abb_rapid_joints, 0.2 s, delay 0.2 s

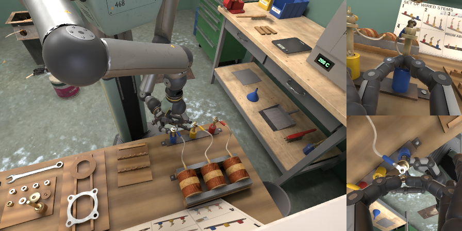R joints 86 16 -115 110 -67 -12 -27, 392 -47 152, 1 -1 -100, -86 -50 0, 4, tips 0 -13 129, 23 79 145, 0 9 131, -23 78 145. L joints -9 -2 -63 48 67 43 131, 376 -35 63, 94 -28 19, -30 -95 10, 0, tips 0 7 144, 23 -93 137, 0 -5 147, -23 -93 137. Torso joints 893. Base. Camera 728 -372 762, -46 44 -77, 67 74 3
T_ROB_R: MoveAbsJ [86.5,15.9,-114.5,110.2,-67.4,-12.2,-27.4], vmax, fine, tool0;
T_ROB_R: g_MoveTo 3.8;
T_ROB_R: Set_thumb [0.0,-12.7,129.3];
T_ROB_R: Set_index [23.0,78.8,144.7];
T_ROB_R: Set_middle [0.0,8.8,130.8];
T_ROB_R: Set_ring [-23.0,77.7,145.3];
T_ROB_L: MoveAbsJ [-8.6,-2.3,-63.0,48.1,66.6,43.2,131.1], vmax, fine, tool0;
T_ROB_L: g_MoveTo 0.0;
T_ROB_L: Set_thumb [0.0,7.1,143.6];
T_ROB_L: Set_index [23.0,-92.7,137.0];
T_ROB_L: Set_middle [0.0,-5.4,147.2];
T_ROB_L: Set_ring [-23.0,-92.6,137.0];
Set_torso [893.3];
Set_base [0.0,0.0,0.0];

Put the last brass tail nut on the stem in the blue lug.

T_ROB_R: MoveAbsJ [88.7,15.1,-118.0,109.7,-63.1,-10.1,-55.1], vmax, fine, tool0;
T_ROB_R: g_MoveTo 0.0;
T_ROB_R: Set_thumb [0.0,-3.8,124.0];
T_ROB_R: Set_index [23.0,78.4,144.9];
T_ROB_R: Set_middle [0.0,-5.1,122.4];
T_ROB_R: Set_ring [-23.0,77.6,145.4];
T_ROB_L: MoveAbsJ [-7.6,-3.3,-62.2,46.7,65.9,43.4,131.3], vmax, fine, tool0;
T_ROB_L: g_MoveTo 0.3;
T_ROB_L: Set_thumb [0.0,3.8,143.0];
T_ROB_L: Set_index [23.0,-92.2,137.3];
T_ROB_L: Set_middle [0.0,6.1,142.8];
T_ROB_L: Set_ring [-23.0,-92.5,137.1];
Set_torso [895.1];
